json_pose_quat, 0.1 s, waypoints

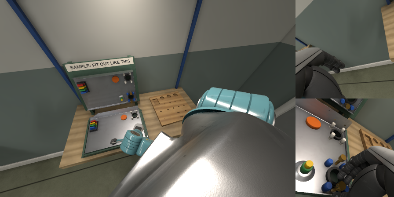R 287 -211 56, 2 3 -100, 45 -89 -1, 24, tips 14 28 124, 24 67 125, 6 67 125. L 362 302 255, 0 0 -100, -100 0 0, 96, tips 15 12 123, 21 -106 124, 4 -106 125. Base. Head -50 46. Camera 84 -61 634, 45 -53 -72, -76 -65 0
{"right": {"position": [0.287, -0.211, 0.056], "rotation": [0.010, -0.972, -0.233, -0.013], "gripper": 0.024, "thumb": [0.014, 0.028, 0.124], "index": [0.024, 0.067, 0.125], "middle": [0.006, 0.067, 0.125]}, "left": {"position": [0.362, 0.302, 0.255], "rotation": [0.001, 0.707, -0.707, -0.001], "gripper": 0.096, "thumb": [0.015, 0.012, 0.123], "index": [0.021, -0.106, 0.124], "middle": [0.004, -0.106, 0.125]}, "base": [0.000, 0.000, 0.000], "head": [-0.869, 0.804]}

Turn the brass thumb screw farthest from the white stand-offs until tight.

{"right": {"position": [0.295, -0.216, 0.111], "rotation": [0.012, -0.971, -0.237, -0.011], "gripper": 0.025, "thumb": [0.015, 0.027, 0.124], "index": [0.023, 0.067, 0.125], "middle": [0.006, 0.067, 0.126]}, "base": [0.000, 0.000, 0.001], "head": [-0.865, 0.804]}
